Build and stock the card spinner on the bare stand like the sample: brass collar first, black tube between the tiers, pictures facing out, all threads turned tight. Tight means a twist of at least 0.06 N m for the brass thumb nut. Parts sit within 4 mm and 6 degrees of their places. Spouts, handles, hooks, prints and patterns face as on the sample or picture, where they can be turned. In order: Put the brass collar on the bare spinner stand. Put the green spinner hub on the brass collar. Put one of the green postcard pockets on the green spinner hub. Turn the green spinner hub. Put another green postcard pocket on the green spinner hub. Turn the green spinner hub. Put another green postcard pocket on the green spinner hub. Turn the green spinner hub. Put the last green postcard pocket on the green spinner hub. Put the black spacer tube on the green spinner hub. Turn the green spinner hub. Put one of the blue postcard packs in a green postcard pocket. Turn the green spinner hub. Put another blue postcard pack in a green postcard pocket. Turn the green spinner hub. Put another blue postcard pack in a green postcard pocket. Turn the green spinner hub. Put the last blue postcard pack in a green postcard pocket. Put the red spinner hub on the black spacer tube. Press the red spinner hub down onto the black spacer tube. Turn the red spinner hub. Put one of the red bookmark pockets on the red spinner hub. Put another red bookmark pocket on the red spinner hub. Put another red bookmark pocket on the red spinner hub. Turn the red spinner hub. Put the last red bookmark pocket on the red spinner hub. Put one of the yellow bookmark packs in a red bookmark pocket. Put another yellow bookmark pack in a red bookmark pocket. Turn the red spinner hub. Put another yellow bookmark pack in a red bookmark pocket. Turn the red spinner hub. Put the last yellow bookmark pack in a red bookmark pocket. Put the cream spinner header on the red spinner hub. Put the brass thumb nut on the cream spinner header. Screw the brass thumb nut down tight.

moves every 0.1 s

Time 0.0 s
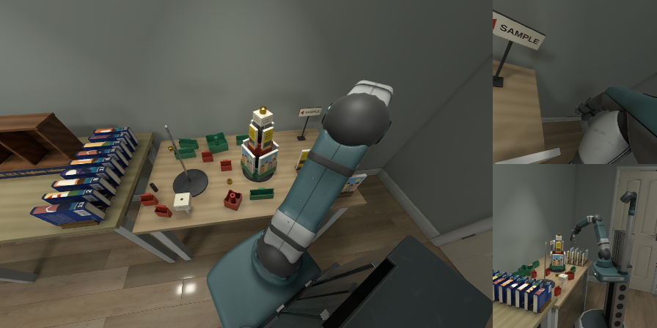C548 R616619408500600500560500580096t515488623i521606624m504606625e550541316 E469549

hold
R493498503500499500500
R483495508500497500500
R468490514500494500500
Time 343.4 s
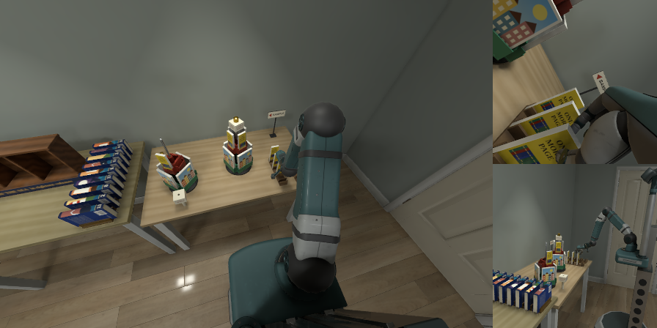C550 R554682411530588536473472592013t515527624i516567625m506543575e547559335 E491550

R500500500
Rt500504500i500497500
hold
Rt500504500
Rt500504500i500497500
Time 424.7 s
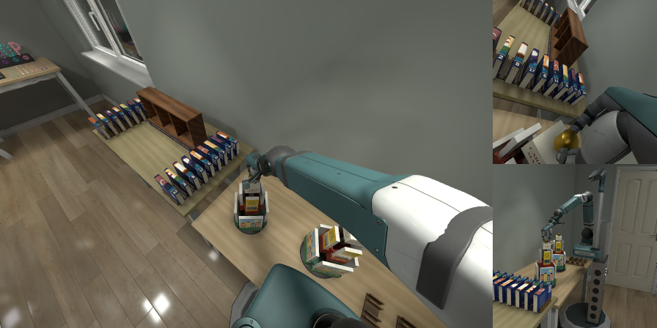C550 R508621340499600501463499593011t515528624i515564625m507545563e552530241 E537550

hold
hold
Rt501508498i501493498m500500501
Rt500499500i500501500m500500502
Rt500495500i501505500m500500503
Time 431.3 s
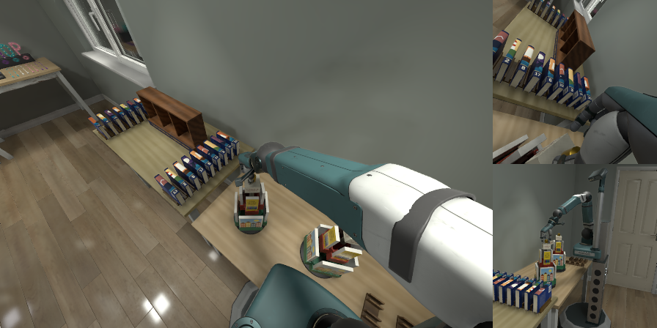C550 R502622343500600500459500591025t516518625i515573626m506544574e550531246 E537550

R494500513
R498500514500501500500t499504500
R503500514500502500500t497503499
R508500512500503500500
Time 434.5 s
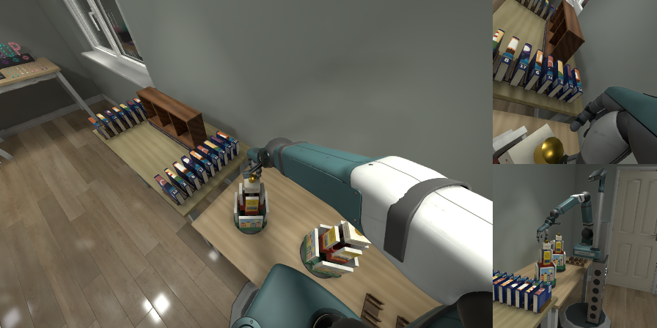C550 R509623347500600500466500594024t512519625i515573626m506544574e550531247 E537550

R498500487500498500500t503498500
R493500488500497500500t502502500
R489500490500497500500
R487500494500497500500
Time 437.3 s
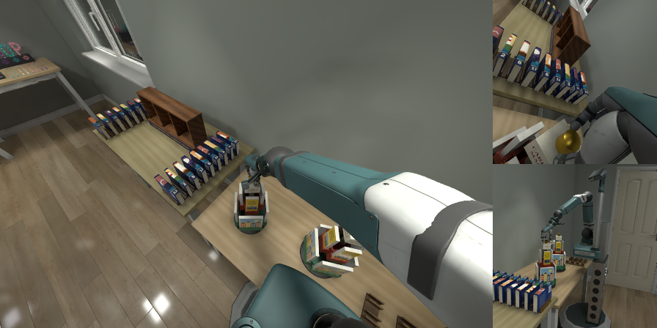C550 R507623340500600500462500593023t515520624i515573626m506544574e552530242 E537550

Rt500505500i500495500
hold
Ri500495500
Rt500504500i500495500
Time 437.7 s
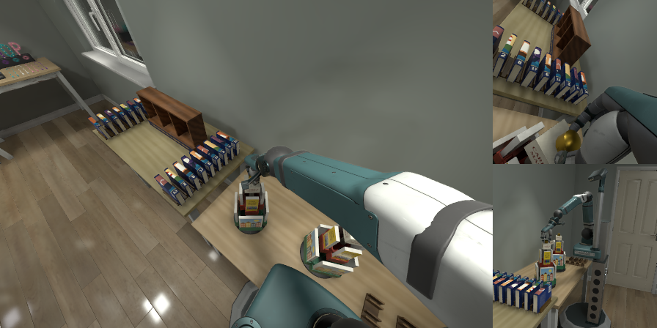C550 R507623340500600500462500593016t515525624i516568626m507544574e552530242 E537550

Rt500504500i500495500
Rt500499500i500494500
Ri500494500
Rt500505499i500496499
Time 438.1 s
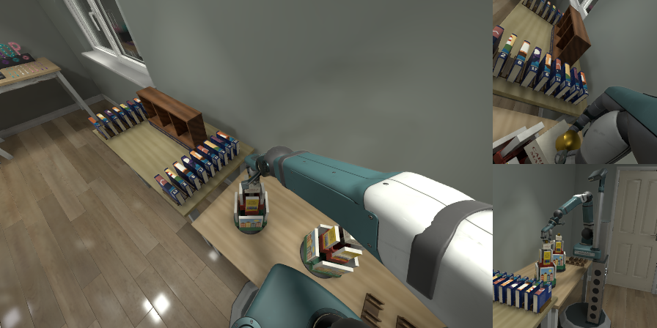C550 R507623340500600500462500593014t515525625i515564626m507544574e552530242 E537550

Rt501510498i501493497m500500497
Rt501513497i502490496
Rt501511498m500500497
Rm500500497
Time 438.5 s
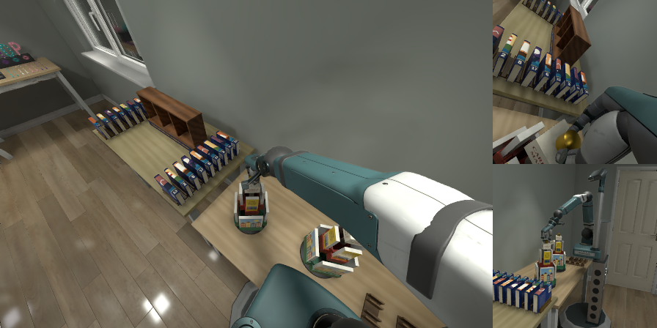C550 R507623340500600500462500593012t515527624i516563625m507544571e552530242 E537550

Rm500500497
Rm500500497
hold
Rm500500497
hold
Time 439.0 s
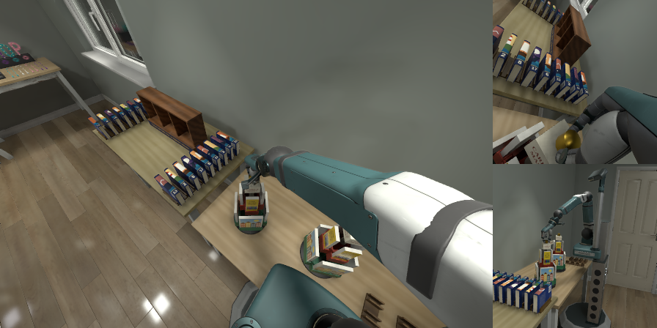C550 R507623340500600500462500593012t515527624i516563625m507544567e552530242 E537550

Ri501490497m500500497
hold
Rm500501498
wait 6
Rt501508498i501492498m500500501
Rt500498500i500502500m500500502
Rt499495500i501505500m500500503
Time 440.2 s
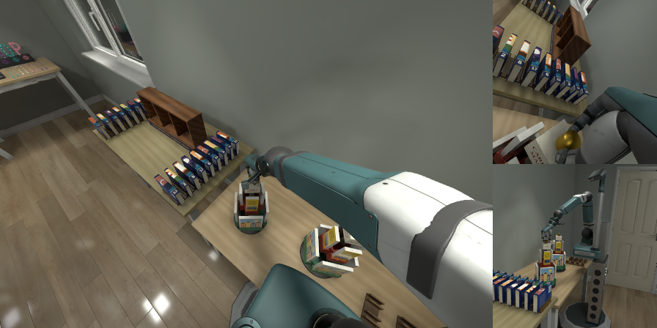C550 R507623340500600500462500593014t515525624i516565625m507545565e552530242 E537550

Rt495497500i505503500
Rt489501500i511499500m500500502
Rt486506500i514494500m500500502
Rt487507500i511493500
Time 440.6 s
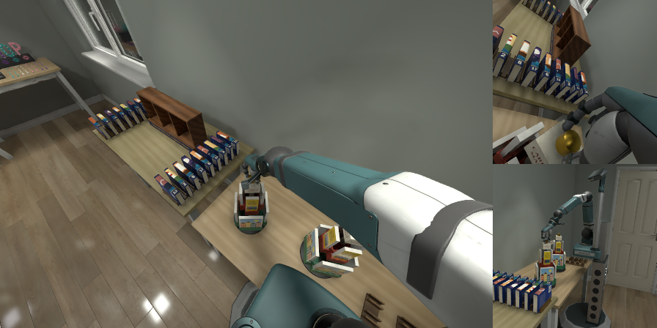C550 R507623340500600500462500593012t502527625i529563626m507545568e552530242 E537550

Rt496508500i504492499m500500502
Rt504510500i496490498
Rt510512499i493488497
Rt511508500i494492498
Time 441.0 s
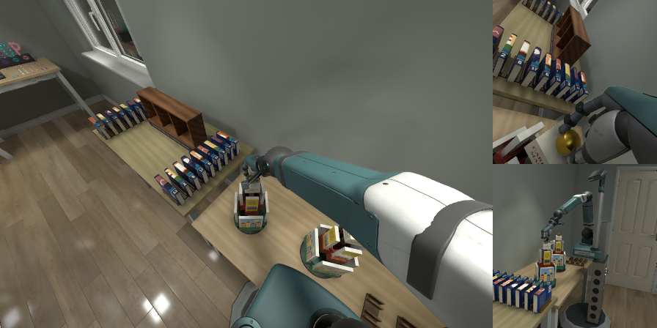C550 R507623340500600500462500593002t501533625i529556625m507545569e552530242 E537550

Rt510507499m500500501
Rt510507499i494493497
Rt510508498i494492496
Rt511508498i494492496
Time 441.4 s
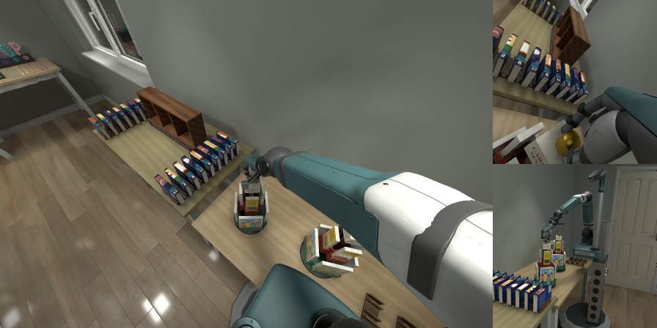C550 R507623340500600500462500593007t505530625i525559625m507545570e552530242 E537550

Rt512509497i494492496
Rt512510497i494491496
Rt511511496i495490496
hold
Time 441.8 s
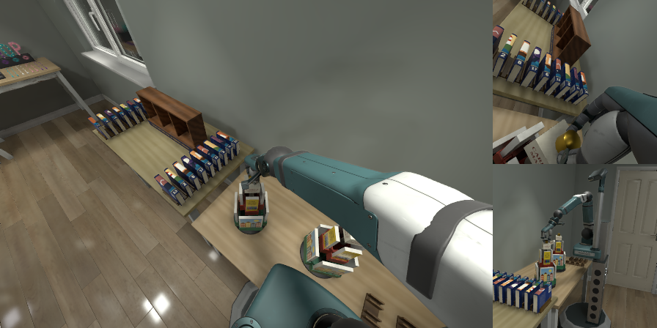C550 R507623340500600500462500593012t514527625i517562625m507545570e552530242 E537550

Rt504500500i497501500
Rt502497500i498504500
R500499499t502496500i499505500
Rt498497500i502503500
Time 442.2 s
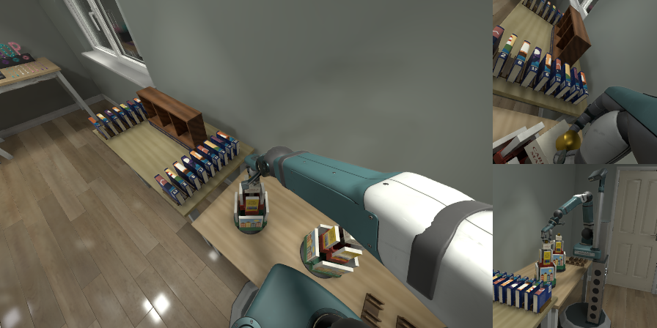C550 R507623340500600500462500593017t516523625i515567625m507545570e552530242 E537550

Rt491500500i509500500
Rt485504500i514496500
Rt485508500i514493500
Rt491509500i507492500
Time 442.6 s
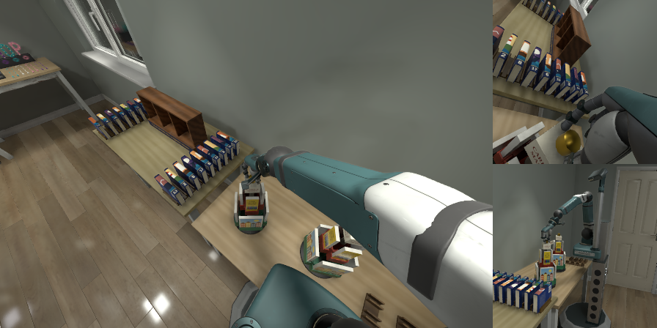C550 R507623340500600500462500593011t500527625i531562626m507545570e552530242 E537550

Rt500510499i499491498
Rt508512499i494489497
Rt510511499i494489497
Rt511506500i495492498
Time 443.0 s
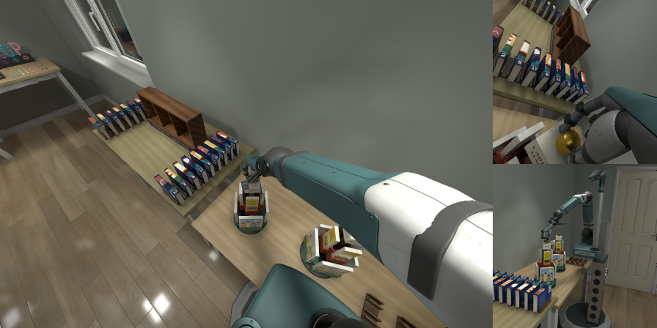C550 R507623340500600500462500593003t501533625i529557625m507545570e552530242 E537550

Ri494492497
Rt511506498i493492496
Rt511508498i493492496
Rt512509497i493492496
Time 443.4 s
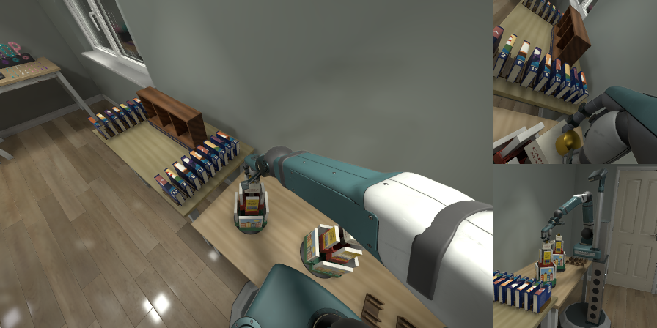C550 R507623340500600500462500593009t505529625i524561626m507545570e552530242 E537550

Rt512510497i494491496
Rt512511497i495490496
Rt510512497
Rt509513497i499488497
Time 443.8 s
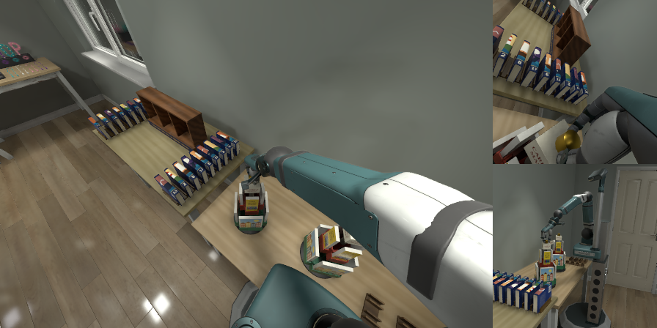C550 R507623340500600500462500593013t514526625i516564625m507545570e552530242 E537550

Rt504499500i499501500
Rt502496500i498504500
Rt500496499i500503499
Rt494498499i506501499
